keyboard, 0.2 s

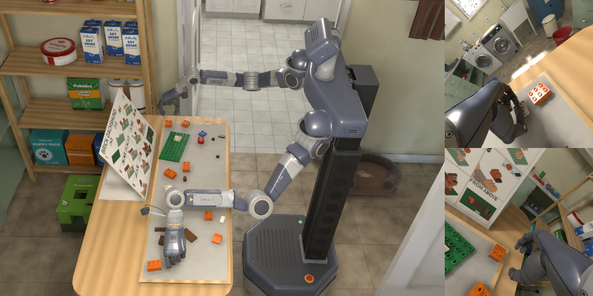R -203 1336 1707, 0 100 0, -100 0 3, 41, tips 15 19 124, 24 75 126, 6 75 125, -10 40 66, -21 39 59. L -128 1362 893, 0 100 0, -3 0 100, 7, tips 17 -30 107, 18 -62 108, 7 -43 69, -10 -40 61, -21 -39 55. Base. Camera 2253, 3 67 74, 100 -4 0

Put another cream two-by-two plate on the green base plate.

L> a2 r12 w35 e5 x7 thumb 1 -1 -1 middle 0 0 -2 ring 0 0 -1 little -1 0 -2
